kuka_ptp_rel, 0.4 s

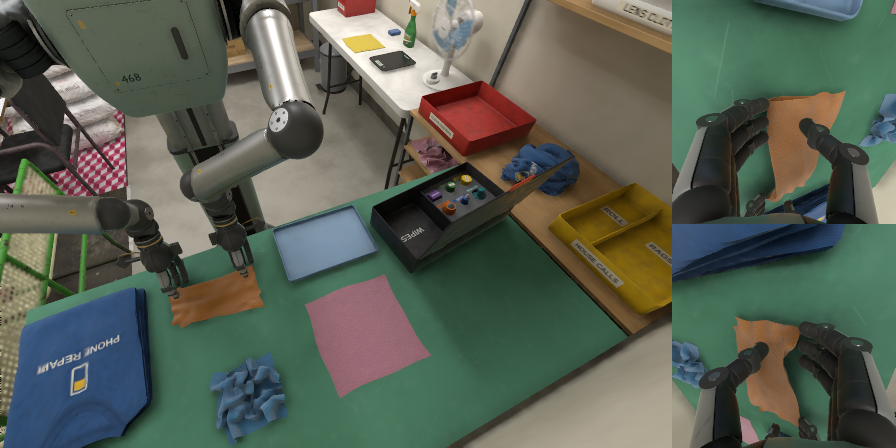R joints 72 37 -125 123 -49 -58 -16, 370 -167 37, 38 -1 -92, -92 0 -38, 34, tips 0 -27 145, 23 25 146, 0 25 147, -23 24 147. L joints 78 1 -129 110 -64 -45 21, 374 21 38, 37 0 -93, 93 0 37, 35, tips 0 27 145, 23 -25 147, 0 -25 147, -23 -25 147. Torso joints 835. Base. Camera 863 120 820, -55 21 -81, 36 93 0

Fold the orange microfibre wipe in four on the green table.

R: PTP_REL {A1 0.42, A2 -0.03, A3 1.27, A4 0.75, A5 -3.50, A6 2.05, A7 2.65}
R: GRIP(45.2)
R: SET_thumb({thumb_x 0.0, thumb_y -5.3, thumb_z -0.2})
R: SET_index({index_x 0.0, index_y 5.8, index_z 0.1})
R: SET_middle({middle_x 0.0, middle_y 5.7, middle_z 0.0})
R: SET_ring({ring_x 0.0, ring_y 5.4, ring_z -0.1})
L: PTP_REL {A1 0.65, A2 0.62, A3 0.97, A4 0.98, A5 -0.43, A6 1.92, A7 -0.14}
L: GRIP(45.7)
L: SET_thumb({thumb_x 0.0, thumb_y 6.5, thumb_z -0.1})
L: SET_index({index_x 0.0, index_y -6.6, index_z -0.1})
L: SET_middle({middle_x 0.0, middle_y -6.6, middle_z -0.6})
L: SET_ring({ring_x 0.0, ring_y -5.5, ring_z -0.1})
